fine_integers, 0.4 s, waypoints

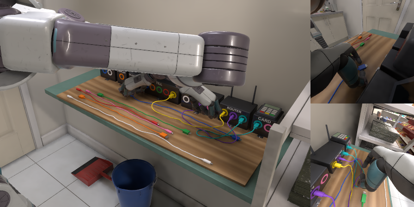R 650 -384 108, 27 -3 -96, -5 -100 2, 12, tips 24 35 133, 26 81 135, 8 54 93. L 704 85 20, 26 40 -88, 83 -55 0, 18, tips 24 -32 134, 25 -85 136, 8 -54 93. Base. Camera -223 -839 730, 66 55 -51, 64 -77 0
65031,-38401,10773,30867,-766,4335,1176,2398,3545,13283,2598,8097,13515,844,5424,9259,70417,8459,2025,-25008,-13436,-6290,1772,2404,-3167,13351,2549,-8514,13553,850,-5443,9311,0,0,0

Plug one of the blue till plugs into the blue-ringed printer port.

65023,-38416,10768,30872,-765,4339,1165,2407,3558,13282,2598,8078,13507,844,5429,9276,70552,8616,812,-24977,-13436,-6346,1790,2406,-3143,13352,2549,-8522,13548,843,-5445,9248,-6,0,-2
